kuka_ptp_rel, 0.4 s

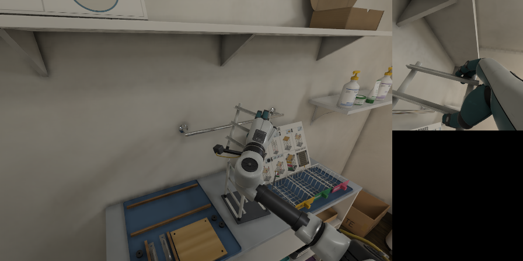R joints 3 56 107 -50 -71 97, 459 -572 449, 58 -76 -29, 1 -35 94, 70, tips 14 5 124, 23 94 125, 6 86 125, -10 43 56, -22 42 51. Torso joints 382. Base. Head -33 26. Camera 77 -56 734, 75 -49 -45, -54 -84 1

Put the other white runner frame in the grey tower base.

PTP_REL {A1 -7.74, A2 7.64, A3 -9.27, A4 -7.21, A5 -5.93, A6 10.25}
GRIP(55.5)
SET_thumb({thumb_x 1.5, thumb_y -0.7, thumb_z 0.9})
SET_middle({middle_x -1.1, middle_y 0.0, middle_z 0.3})
